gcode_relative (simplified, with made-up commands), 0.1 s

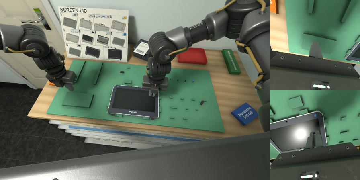R 438 -140 66, 0 0 -100, -23 -97 0, 6. L 512 273 84, 0 0 -100, -23 -97 0, 0. Base. Head -7 58. Camera 119 -9 630, 53 -7 -85, -13 -99 0

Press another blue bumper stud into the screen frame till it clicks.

T1 G91 G1 X-9.6 Y23.9 Z0.1 A0.0 B0.0 C0.0 S0.2
